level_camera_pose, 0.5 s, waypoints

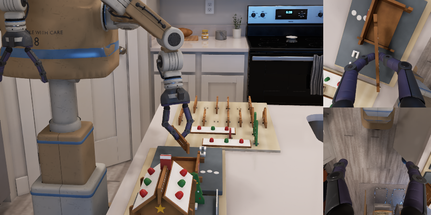R -440 314 1310, 0 100 0, 99 0 -13, 126, tips 0 -74 146, 0 74 147. L 46 496 1267, 10 95 -29, -96 2 -27, 2, tips 0 9 146, 0 -9 146. Base. Camera 604, -1 30 95, 100 2 0
R390578578500600500599500487126t500500500i500500500 L512624567510595471404502473002t500500500i500500500 B500500500

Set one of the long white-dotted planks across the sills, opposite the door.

L501629546498595469401502512000t500493496i500512495
